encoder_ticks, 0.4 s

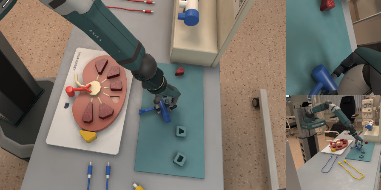R joints -9 67 71 10 -43, 741 95 876, 11 -40 -91, 72 67 -20, 12, tips 16 28 124, 15 66 125, 7 44 67. Torso joints 752. Camera 779 -253 1664, -15 42 -90, 90 44 5
1946,2813,2851,2166,1555,12,16,28,124,15,66,125,7,44,67,752

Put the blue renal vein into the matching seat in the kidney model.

1937,2789,2954,1996,1369,0,15,31,123,15,62,124,7,44,67,752
